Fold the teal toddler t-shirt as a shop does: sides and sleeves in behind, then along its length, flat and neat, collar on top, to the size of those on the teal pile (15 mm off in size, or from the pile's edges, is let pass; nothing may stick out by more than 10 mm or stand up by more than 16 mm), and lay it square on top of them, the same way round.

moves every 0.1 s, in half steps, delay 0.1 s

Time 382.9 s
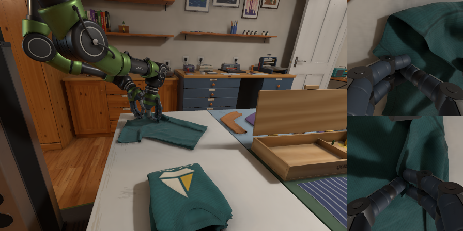C522 R478581452514592536554463575000t500492647i512505648m488505649e438496375 L457584465527595484581469450000t500503644i512498645m488498646e367502433

Rt500515493i500489495m500487494
Rt500515493m500487494
hold
R498498498
R496492496502502500500
R494484494502504500500
R492478492
R492476492500506500500
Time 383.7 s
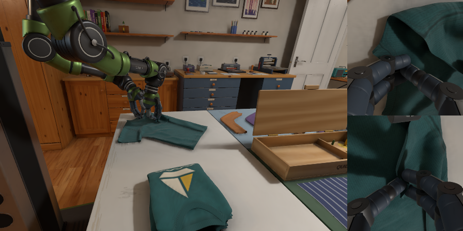C522 R478580452514592537555462574000t500493646i512505647m488504648e437497374 L457584465526595484581469450000t500503644i512498645m488498646e367502433

R490476493500506500500
R490476493500508500500
R487478491500506500500
R487478491500508500500
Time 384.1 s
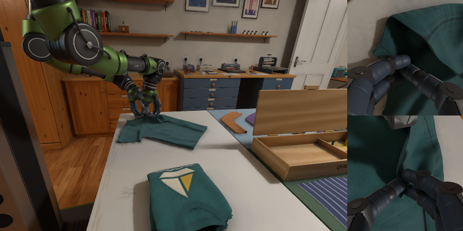C522 R476576451515592536558462572000t500493646i512505647m488504648e435498372 L457584465527595484581469450000t500503644i512498645m488498646e367502433

R487478491502508498500
R485480489502508498500
R483484489502508500500
R485486489500508500500
